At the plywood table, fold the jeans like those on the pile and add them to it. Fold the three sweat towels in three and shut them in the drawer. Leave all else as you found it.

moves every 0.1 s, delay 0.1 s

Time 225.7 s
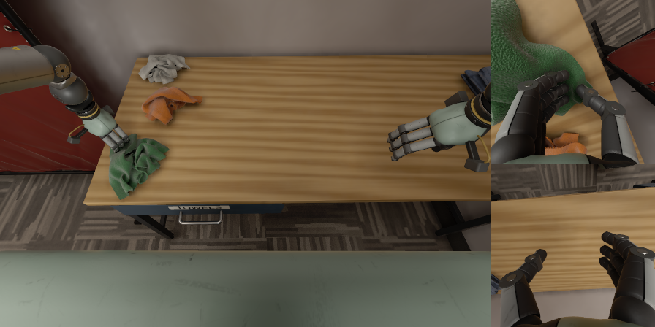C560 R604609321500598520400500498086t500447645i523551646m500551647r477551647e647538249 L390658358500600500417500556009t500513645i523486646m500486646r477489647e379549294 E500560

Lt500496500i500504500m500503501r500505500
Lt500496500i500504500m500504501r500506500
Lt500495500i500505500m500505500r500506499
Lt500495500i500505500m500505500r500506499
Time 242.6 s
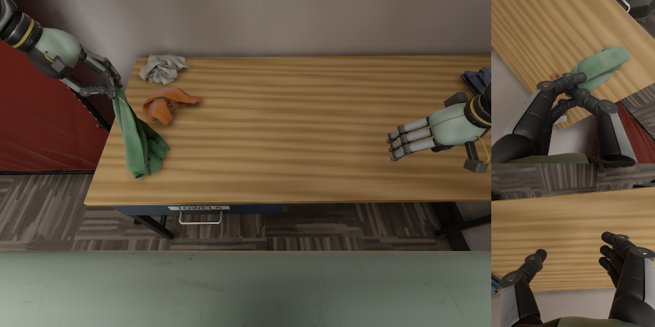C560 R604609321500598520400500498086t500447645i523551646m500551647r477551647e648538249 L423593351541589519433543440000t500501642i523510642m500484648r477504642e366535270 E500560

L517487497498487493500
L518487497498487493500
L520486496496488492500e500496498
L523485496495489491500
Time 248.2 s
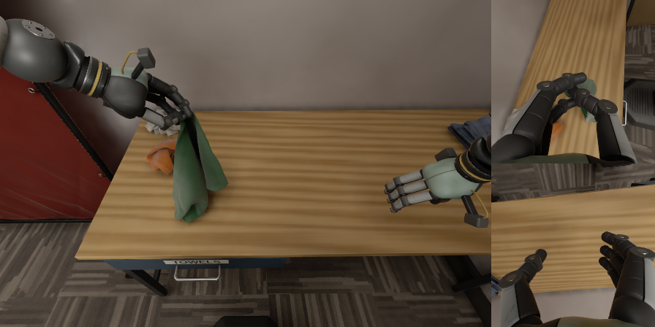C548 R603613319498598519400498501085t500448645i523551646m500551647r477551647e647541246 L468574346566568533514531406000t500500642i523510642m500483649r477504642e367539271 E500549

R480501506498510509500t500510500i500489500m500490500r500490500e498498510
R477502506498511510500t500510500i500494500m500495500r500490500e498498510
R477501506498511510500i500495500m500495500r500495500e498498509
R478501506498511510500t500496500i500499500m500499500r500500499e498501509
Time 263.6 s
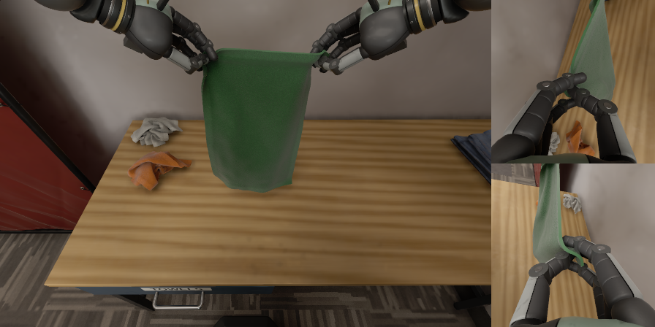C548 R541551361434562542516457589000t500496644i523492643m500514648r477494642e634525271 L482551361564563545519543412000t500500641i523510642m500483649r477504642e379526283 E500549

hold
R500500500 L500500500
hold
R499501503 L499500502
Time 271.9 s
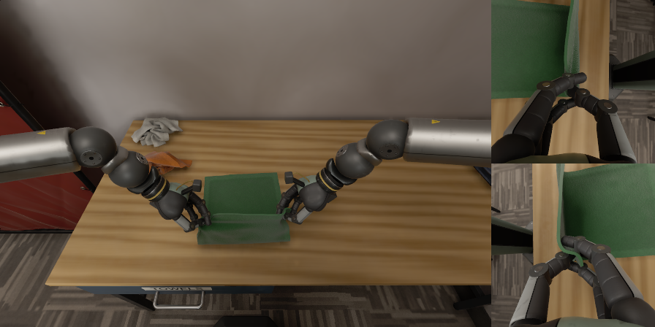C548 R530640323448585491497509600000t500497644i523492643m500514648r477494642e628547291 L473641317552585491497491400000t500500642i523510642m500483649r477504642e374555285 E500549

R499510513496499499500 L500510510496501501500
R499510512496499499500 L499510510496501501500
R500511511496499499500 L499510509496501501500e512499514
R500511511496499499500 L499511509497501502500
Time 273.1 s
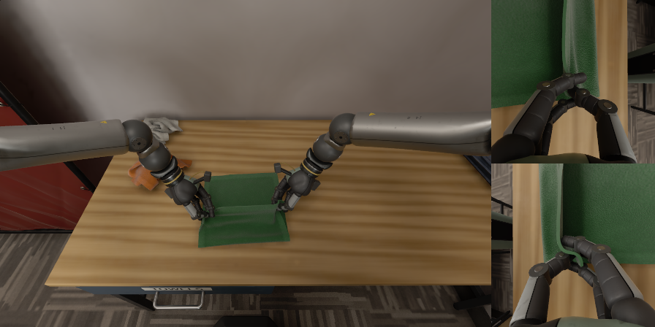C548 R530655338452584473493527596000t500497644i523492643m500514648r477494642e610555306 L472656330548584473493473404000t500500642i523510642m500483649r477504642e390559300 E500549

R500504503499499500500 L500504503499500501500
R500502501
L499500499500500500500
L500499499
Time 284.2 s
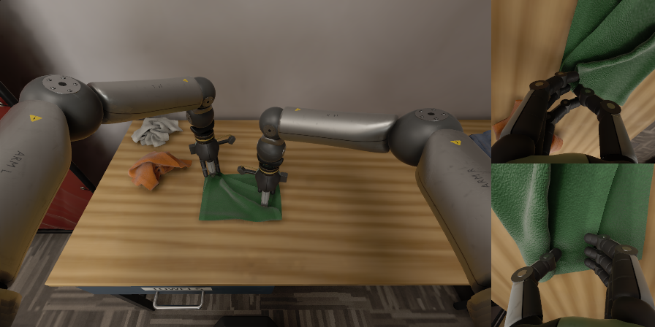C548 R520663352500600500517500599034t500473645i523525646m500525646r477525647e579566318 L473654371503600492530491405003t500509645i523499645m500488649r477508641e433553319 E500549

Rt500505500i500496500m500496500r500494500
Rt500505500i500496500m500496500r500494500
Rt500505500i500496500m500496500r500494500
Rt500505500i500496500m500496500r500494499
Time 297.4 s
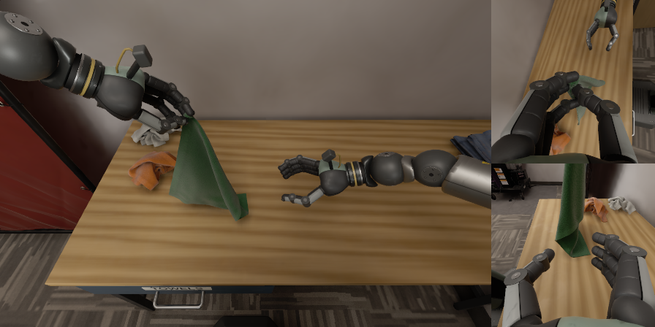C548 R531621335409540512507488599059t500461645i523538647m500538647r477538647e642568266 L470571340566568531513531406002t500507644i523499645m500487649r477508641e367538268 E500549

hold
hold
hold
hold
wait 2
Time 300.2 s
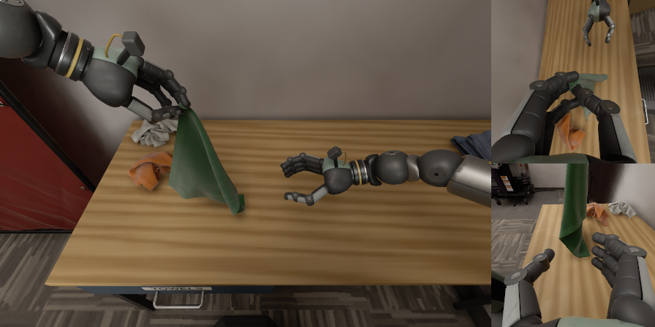C548 R532617334407535510506490599059t500461645i523538647m500538647r477538647e643568264 L469563339565570530495543410002t500507644i523499645m500487649r477508641e368533269 E500549

R502491498499499503500 L498483497509511507500
R502494498499499503500 L498487497509511506500
R501495498 L499491497509511505500
R500496498500500502500 L498492497509512506500
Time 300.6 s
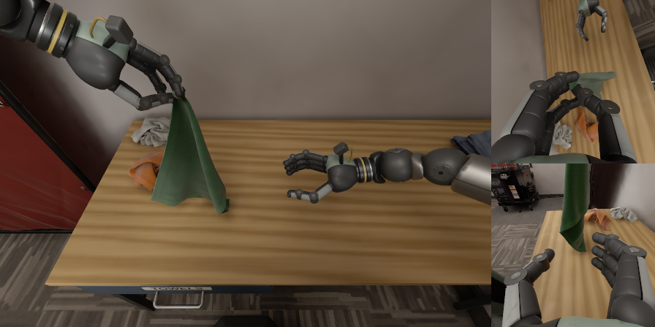C548 R533614333405531507505493600059t500461645i523538647m500538647r477538647e643567264 L468556338563572529476554419002t500506644i523500645m500487649r477508641e369529269 E500549

R500495498500500502500 L498493497508512506500
R500496498499499502500 L499493497508511506500
R500496498 L499493497509511506500
R500496498500500502500 L499493496509512505500
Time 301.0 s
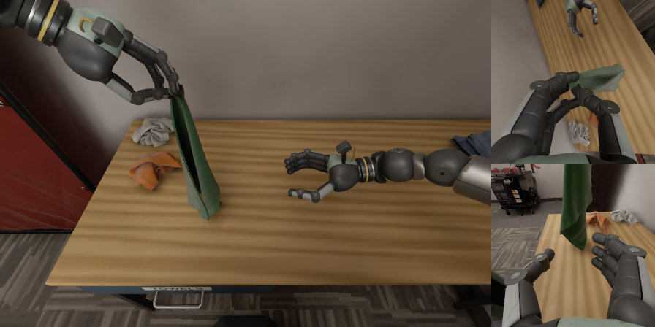C548 R533612333404528506504494600059t500461645i523538647m500538647r477538647e643567263 L468553337561574528458561433002t500506644i523500645m500487650r477508641e370527270 E500549

R500496498500500502500 L498494496508512505500
R500497498500499502500 L498494496509511506500
R500497498 L499495497509511506500i500506497e503492499
R499497498499500502500 L499495497508512506500
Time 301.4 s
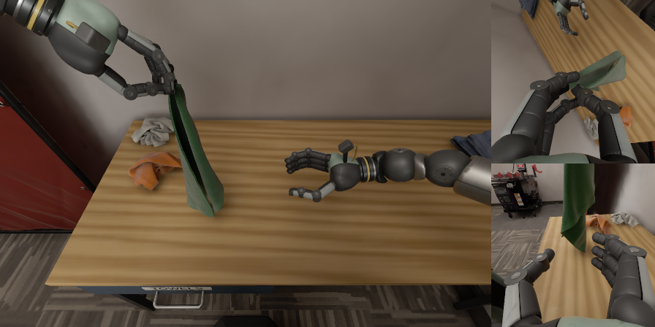C548 R533611332403526505504494600059t500461645i523538647m500538647r477538647e643568263 L467551336560575527442564450002t500506644i523501645m500487650r477508641e371525270 E500549

R499496498499500502500 L498495496508512506500
L498495497509511505500
R499497498500499502500 L499495497509511505500
R499497498 L499496497509512505500
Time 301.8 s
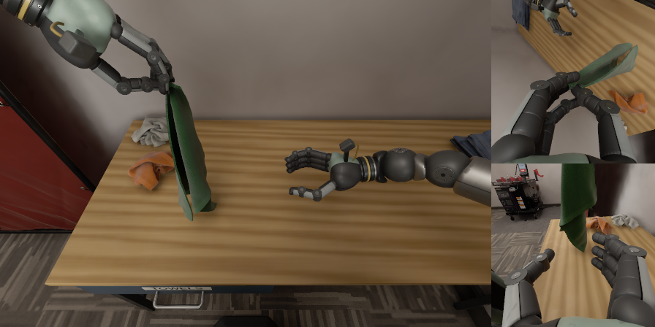C548 R533610332403524505504495600059t500461645i523538647m500538647r477538647e643568263 L466549335558577527429564470001t500506644i523501644m500486650r477508641e372522269 E500549

R499497499500500501500 L499496497509512505500m500522491
R499497498499500501500 L499497497508512505500
R499497498499499502500 L499497496508512505500
R499497498 L498497497508512505500
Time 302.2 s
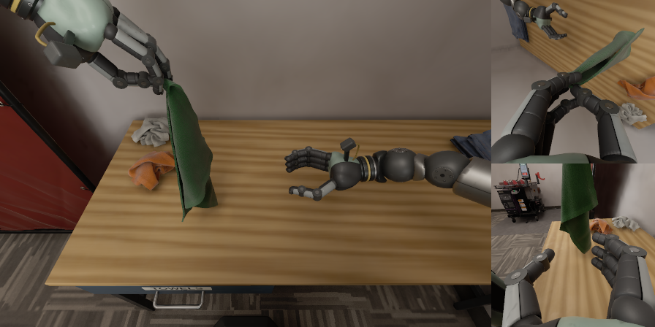C548 R533609332402521504503496600059t500461645i523538647m500538647r477538647e643568263 L466547335557578526421561492001t500504643i523505643m500486650r477508641e373521269 E500549

R499498498500500501500 L498497497508512504500
R499498498500500501500 L499497497508512504500
R498498498 L499498497509512504500e501496497
R498498498500500501500 L499498497509513504500
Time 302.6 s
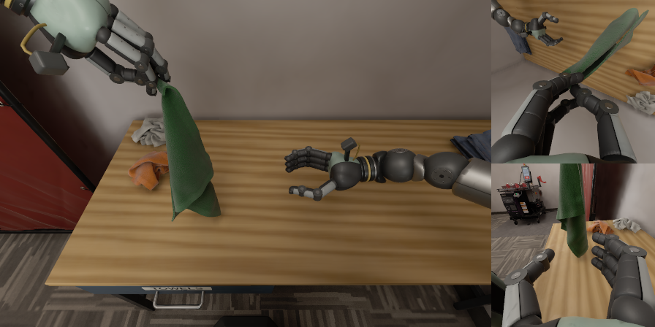C548 R533608331402519503502496600059t500461645i523538647m500538647r477538647e643568263 L466546334557578525418555515000t500504643i523506642m500486650r477508641e373520269 E500549

R498498498500500502500 L499498497508513504500
R499498499 L499498497508512505500
R499498499499499501500 L499499498509512505500
R498497498 L499499497508512504500
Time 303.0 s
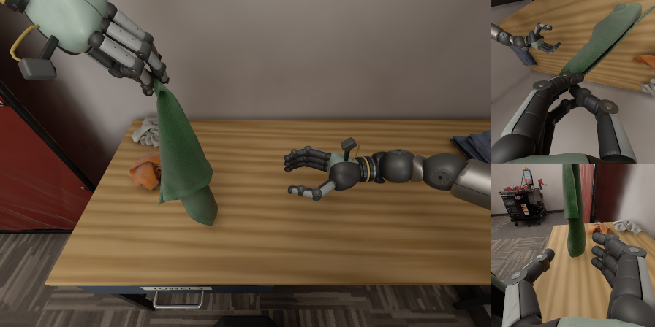C548 R532607331402517503502497600059t500461645i523538647m500538647r477538647e643569263 L465546333556579525419546537000t500503643i523506642m500486650r477508641e373518268 E500549

R498498498500500501500 L499498497508512504500
R498498498500500502500 L499498497507511504500
R499498498 L499498497506509503500
L500499498505507502500
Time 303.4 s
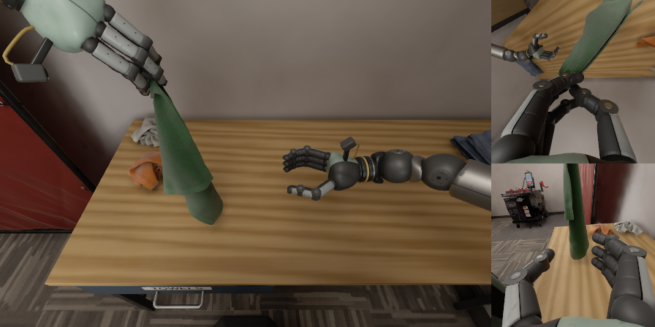C548 R531606331401516502502498600059t500461645i523538647m500538647r477538647e643569263 L465546333556579524425536556000t500503643i523506642m500485650r477508641e373518268 E500549

L500499498504505501500
R499499499 L499499499502502501500
L499499499
hold
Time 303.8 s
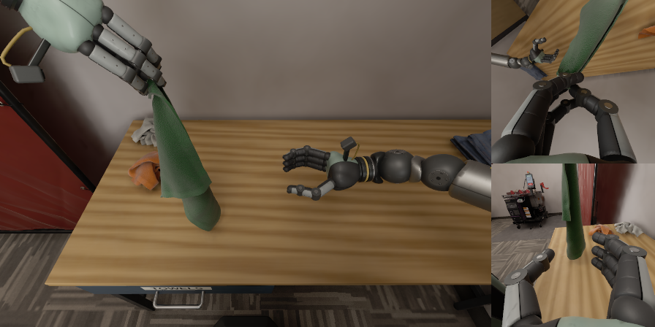C548 R531606331401515502501498600059t500461645i523538647m500538647r477538647e643569263 L465545332556579524429530564000t500502642i523506642m500485650r477508641e373518267 E500549

hold
hold
hold
hold
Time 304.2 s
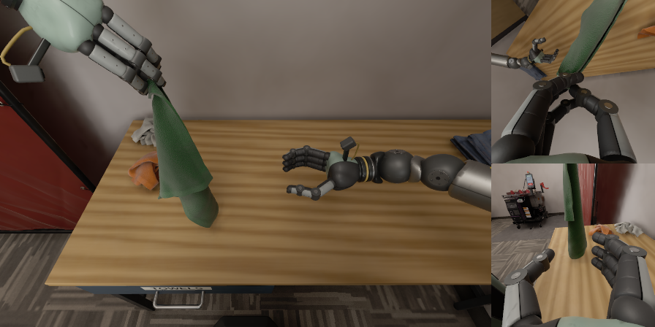C548 R531606331401515502501498600059t500461645i523538647m500538647r477538647e643569263 L465546332556580524429530564000t500502642i523506642m500485650r477508641e373518267 E500549

hold
hold
hold
hold
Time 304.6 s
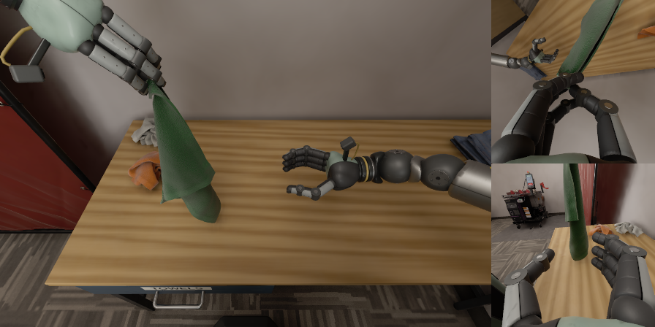C548 R531606331401515502501498600059t500461645i523538647m500538647r477538647e643569263 L465546332556580524429530563000t500502642i523506642m500485650r477508641e373518267 E500549

hold
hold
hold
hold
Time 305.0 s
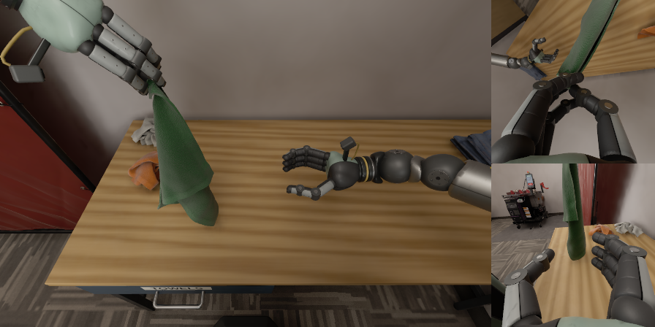C548 R531606331401515502501498600059t500461645i523538647m500538647r477538647e643569263 L465546332556580524429530563000t500502642i523506642m500485650r477508641e373518267 E500549

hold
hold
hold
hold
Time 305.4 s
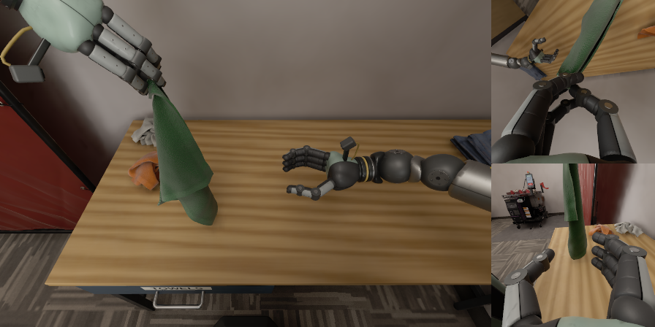C548 R531606331401515502501498600059t500461645i523538647m500538647r477538647e643569263 L465546332556580524429530563000t500502642i523506642m500485650r477508641e373518267 E500549

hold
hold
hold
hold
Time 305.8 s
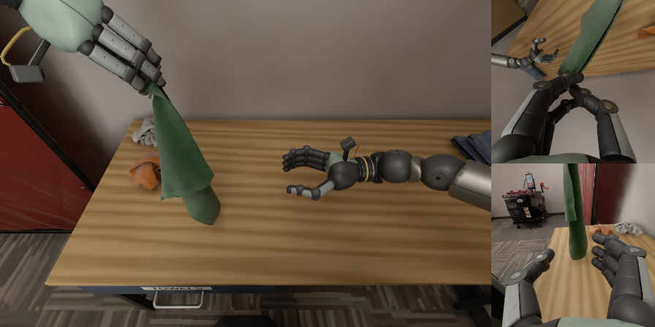C548 R531606331401515502501498600059t500461645i523538647m500538647r477538647e643569263 L465546332556580524429530563000t500502642i523506642m500485650r477508641e373518267 E500549

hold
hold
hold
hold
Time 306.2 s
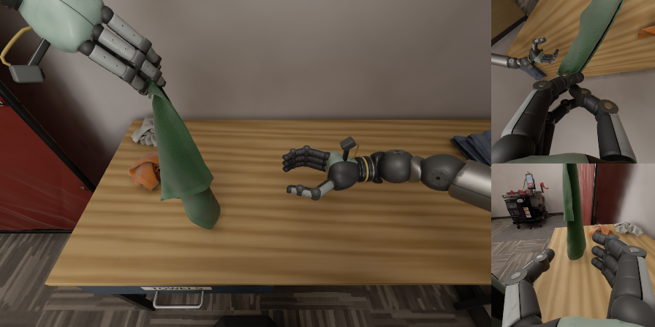C548 R531606331401515502501498600059t500461645i523538647m500538647r477538647e643569263 L465546332556580524429530563000t500502642i523506642m500485650r477508641e373518267 E500549

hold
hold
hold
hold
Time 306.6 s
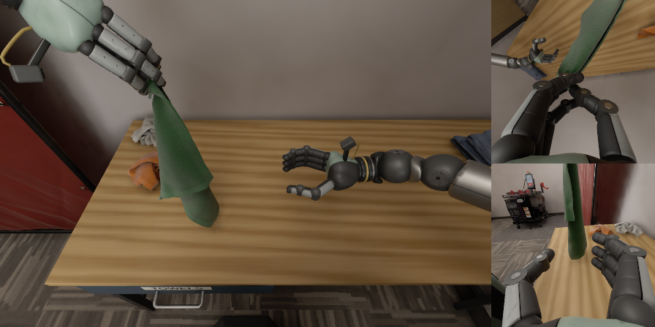C548 R531606331401515502501498600059t500461645i523538647m500538647r477538647e643569263 L465546332556580524429530563000t500502642i523506642m500485650r477508641e373518267 E500549

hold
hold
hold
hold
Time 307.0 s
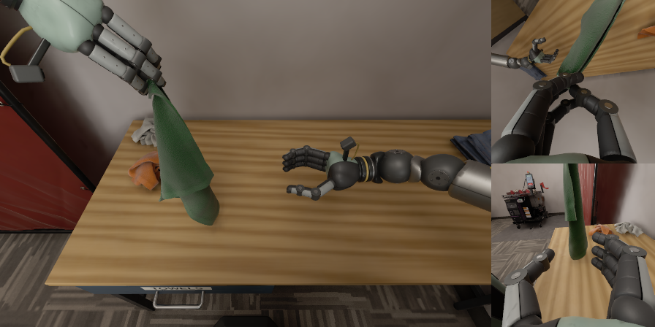C548 R531606331401515502501498600059t500461645i523538647m500538647r477538647e643569263 L465546332556580524429530563000t500502642i523506642m500485650r477508641e373518267 E500549

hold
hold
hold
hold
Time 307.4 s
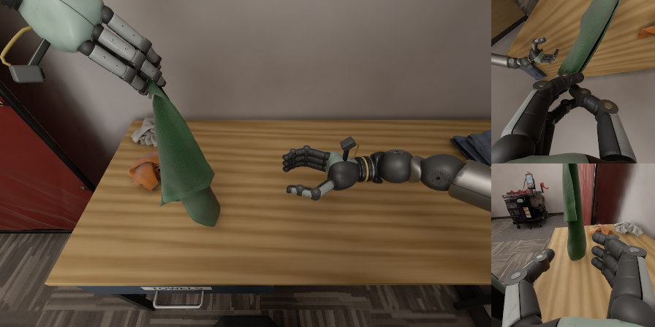C548 R531606331401515502501498600059t500461645i523538647m500538647r477538647e643569263 L465546332556580524429530563000t500502642i523506642m500485650r477508641e373518267 E500549

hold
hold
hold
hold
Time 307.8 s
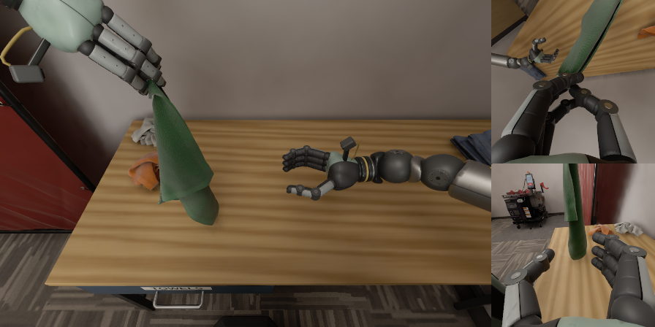C548 R531606331401515502501498600059t500461645i523538647m500538647r477538647e643569263 L465546332556580524429530563000t500502642i523506642m500485650r477508641e373518267 E500549

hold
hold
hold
R494498500500496500500t500503500i500497500m500497500r500497500
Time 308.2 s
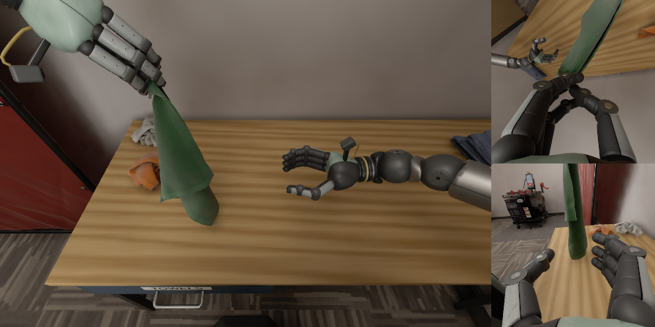C548 R531606331401515502501498600059t500461645i523538647m500538647r477538647e643569263 L465546332556580524429530563000t500502642i523506642m500485650r477508641e373518267 E500549

R486497501500493500500t500502500i500499500m500499500r500499500e491502521
R478497504499489501500t500509499i500495499m500495499r500495499e485503531
R472497505499486501500t500502500i500497500m500497500r500497500
R469496505500485500500t500505500i500497500m500497500r500497500
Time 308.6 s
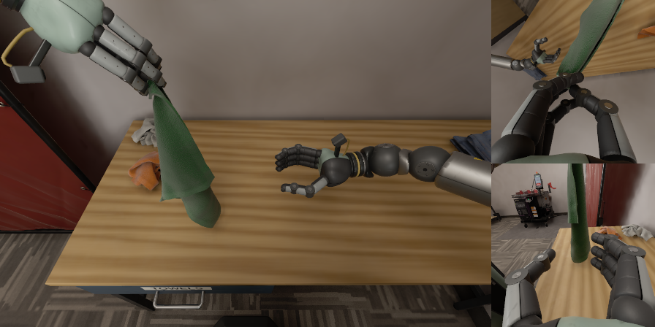C548 R525606332401514492491498600055t500463645i523536647m500536647r477536647e639571271 L465546332556580524429530563000t500502642i523506642m500485650r477508641e373518268 E500549

R469495505500485500500t500499500
R470495504499485500500
R470496504499485500500t500499500
R470496504500486500500
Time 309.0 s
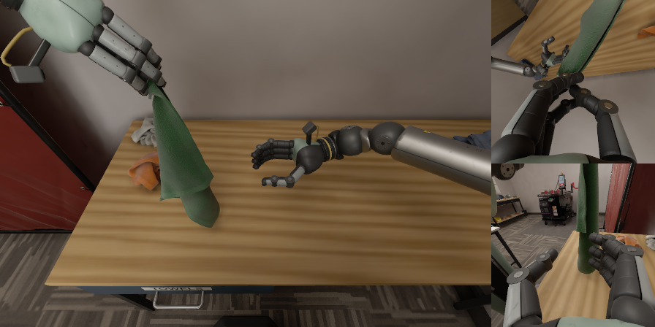C548 R512604333406513469468499595050t500466645i523533647m500533647r477533647e627572289 L465546332556580524429530563000t500502642i523506642m500485650r477508641e373518267 E500549

R470496505500486500500
R474496504499487500500
R478496503499489500500
R483497502500492501500
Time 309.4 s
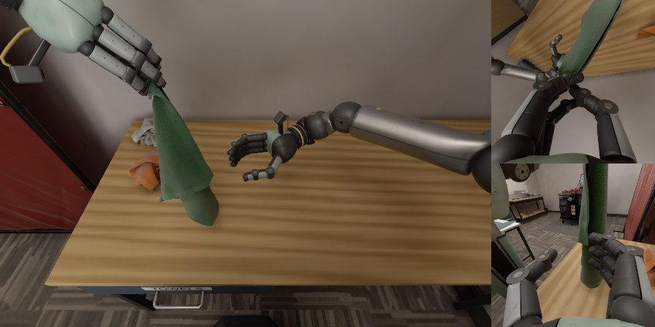C548 R499603335415512449449500586050t500465645i523533647m500533647r477533647e610569305 L465546332556580524429530563000t500502642i523506642m500485650r477508641e373518267 E500549

R489498501500495501500
R495498500500497500500
hold
hold
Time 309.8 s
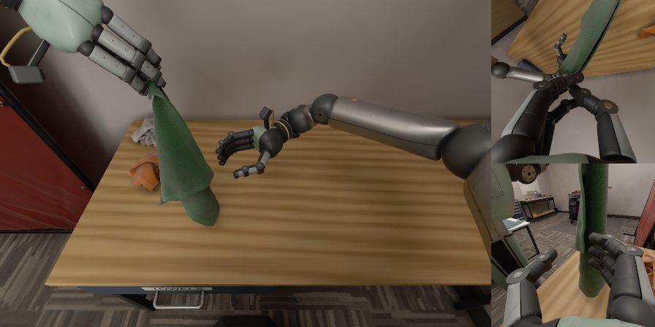C548 R494602336420511441441500581050t500465645i523533647m500533647r477533647e600567311 L465546332556579524429530563000t500502642i523506642m500485650r477508641e374518267 E500549

R501500498
hold
hold
hold
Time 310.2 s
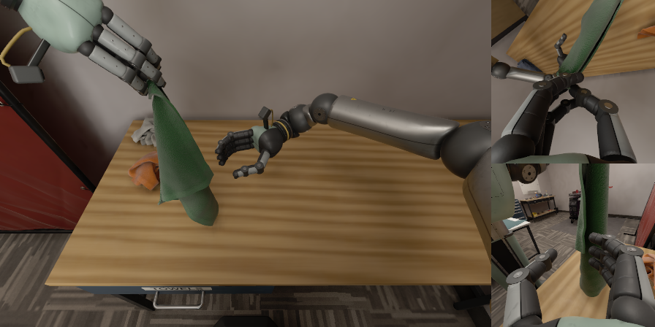C548 R494602336420512441441500581050t500465645i523533647m500533647r477533647e600567311 L465546332556579524429530563000t500502642i523506642m500485650r477508641e373518267 E500549

hold
R501499499
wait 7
R497501497
R493502495
R489503492
R486504490
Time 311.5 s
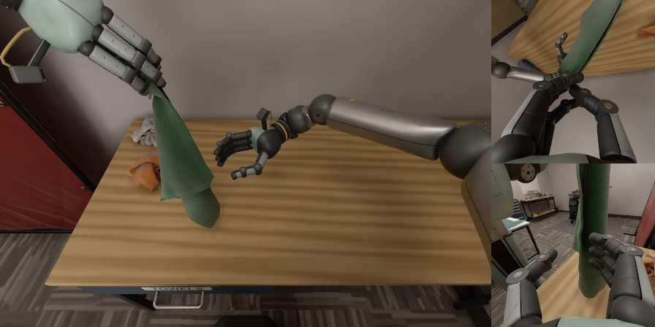C548 R492603335420512441441500581050t500465645i523533647m500533647r477533647e600568311 L465546332556579524429530563000t500502642i523506642m500485650r477508641e373518267 E500549

R485505490501501500500
R486505491
R488505491
R489503492e495502502
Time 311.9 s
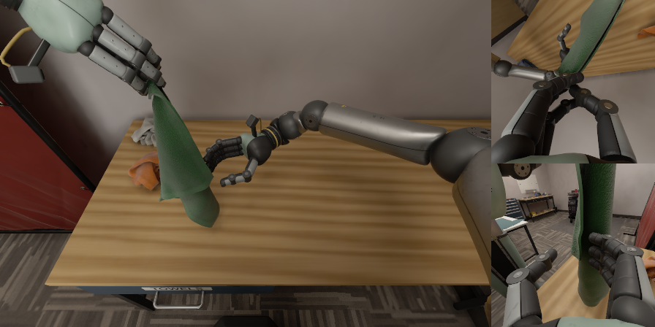C548 R486605332419512442442500581050t500465645i523533647m500533647r477533647e598571311 L465546332556579524429530563000t500502642i523506642m500485650r477508641e373518267 E500549

R492502494
R495501496
R498500497
hold
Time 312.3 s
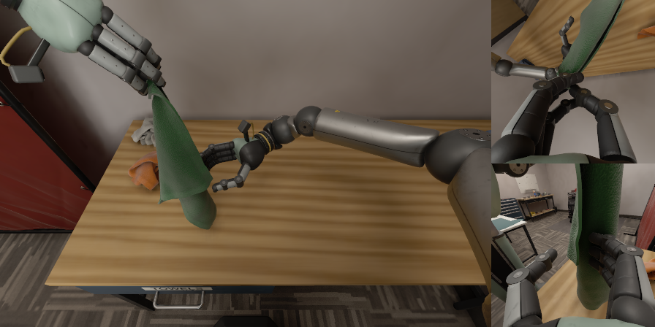C548 R482606329419512442442500581050t500465645i523533647m500533647r477533647e597572312 L465546332556579524429530563000t500502642i523506642m500485650r477508641e374518267 E500549

hold
hold
hold
R501500499
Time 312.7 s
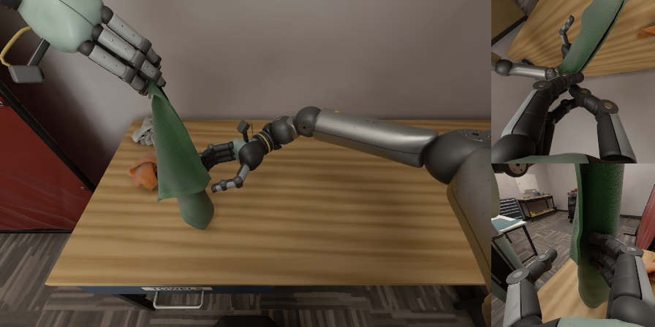C548 R481606329419512442442500581050t500465645i523533647m500533647r477533647e596572312 L465546332556579524429530563000t500502642i523506642m500485650r477508641e373518267 E500549

hold
hold
hold
Rt500501500i500499500m500499500r500499500
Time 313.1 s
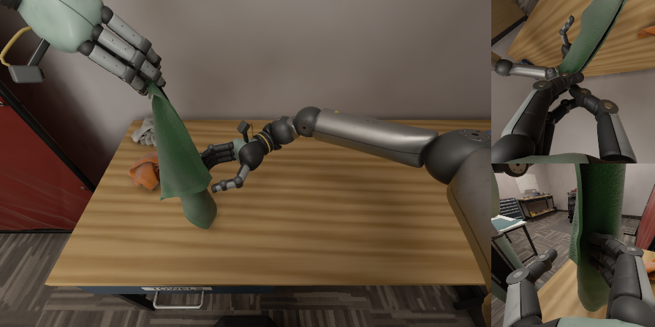C548 R482606329419512442442500581050t500465645i523533647m500533647r477533647e596572312 L465546332556579524429530563000t500502642i523506642m500485650r477508641e373518267 E500549

Rt500504500i500496500m500495500r500495500
Rt500505500i500495500
Rt500505500i500495500m500495500r500495500
Rt500505500i500495500m500495500r500495500
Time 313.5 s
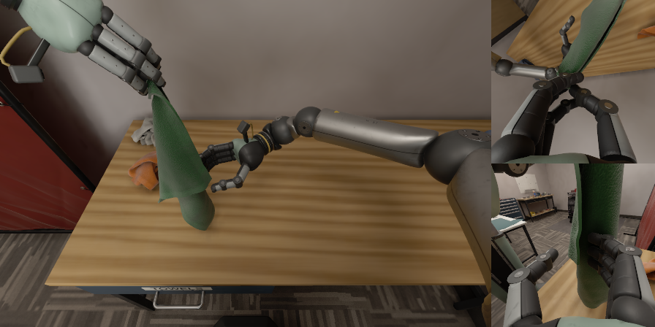C548 R482606329419512442442500581044t500468645i523530647m500530647r477530647e596572312 L465546332556579524429530563000t500502642i523506642m500485650r477508641e373518267 E500549

Rt500505500i500495500m500495500r500495500
Rt500505500i500495500m500495500r500495500
Rt500505500i500495500m500495500r500495500
Rt500505500i500495500m500495500r500495500
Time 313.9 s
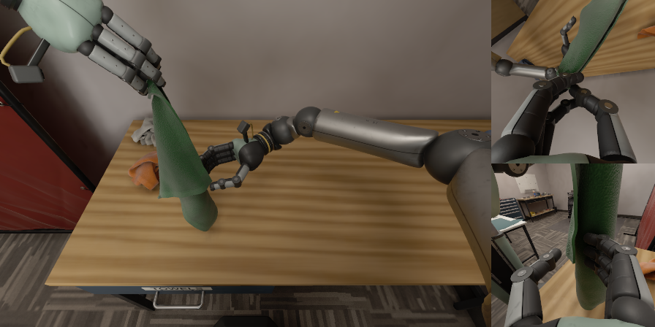C548 R482606329419512442442500581034t500473645i523524647m500524647r477524647e596572312 L465546332556579524429530563000t500502642i523506642m500485650r477508641e373518267 E500549

Rt500505500i500495500m500495500r500495500
Rt500505500i500495500m500495500r500495500
Rt500505500i500495500m500495500r500495500
Rt500505500i500495500m500495500r500495500
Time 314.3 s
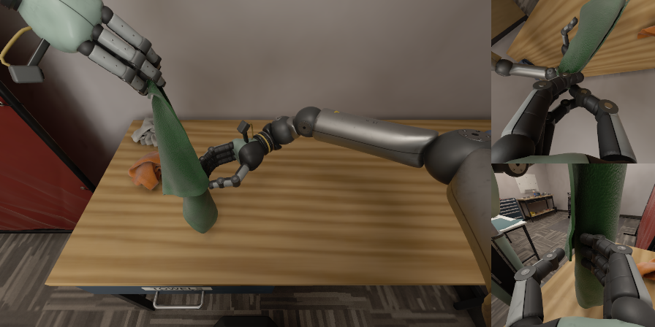C548 R482606329419512442442500581023t500478645i523519647m500519647r477519647e596572312 L465546332556579524429530563000t500502642i523506642m500485650r477508641e373518267 E500549

Rt500505500i500495500m500494500r500494500
Rt500505500i500495500m500494500r500494500
Rt500505500i500495500m500494500r500494500
Rt500505500i500495500m500494500r500494500
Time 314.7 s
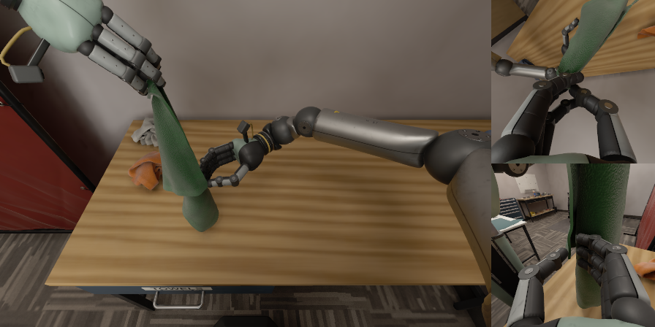C548 R482606329419512442442500581011t500484645i523513647m500512647r477512647e596572312 L465546332556579524429530563000t500502642i523506642m500485650r477508641e373518267 E500549

Rt500505500i500495500m500494500r500494500
Rt500505500i500495500m500494500r500494500
Rt500505500i500495500m500494500r500494500
Rt500505500i500495500m500493499r500494500
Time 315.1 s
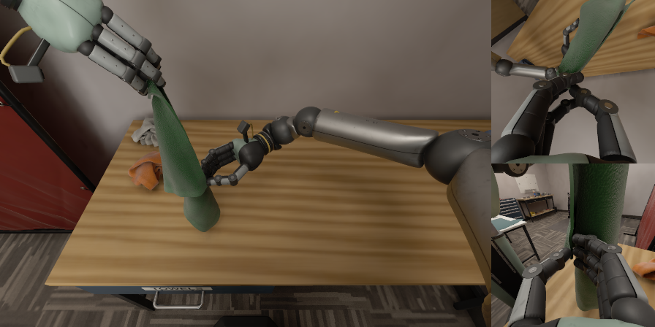C548 R482606329419512442442500581001t500488645i523507647m500507648r477506647e596572312 L465546332556579524429530563000t500502642i523506642m500485650r477508641e373518267 E500549

Rt500506500i500495500
Rt500503499i500498500m500495498r500498499
Rt500510496i500496498m500490496r500496498
Rt500518491i500492496m500486494r500492496
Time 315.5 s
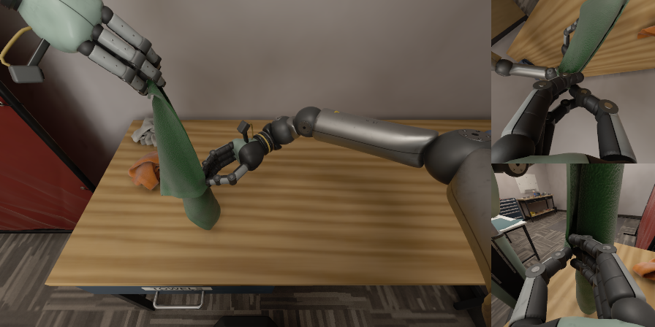C548 R482606329419512442442500581000t500490646i523503647m500506649r477500647e596572312 L465546332556579524429530563000t500502642i523506642m500485650r477508641e373518267 E500549

Rt500524487i500489495m500482492r500489495
Rt500520488
Rt500517490
Ri500498499m500481491r500499499
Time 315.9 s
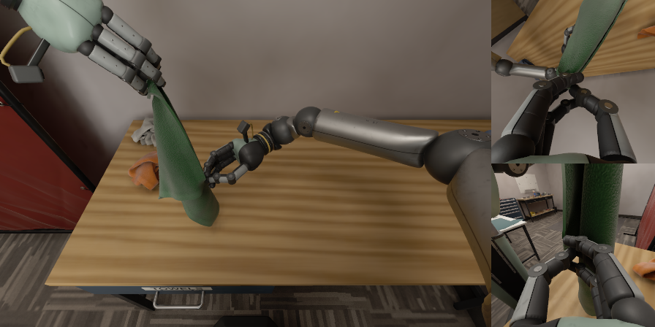C548 R482606329419512442442500581000t500497643i523493643m500507650r477491642e596572312 L465546332556579524429530563000t500502642i523506642m500485650r477508641e373518267 E500549

hold
hold
hold
hold
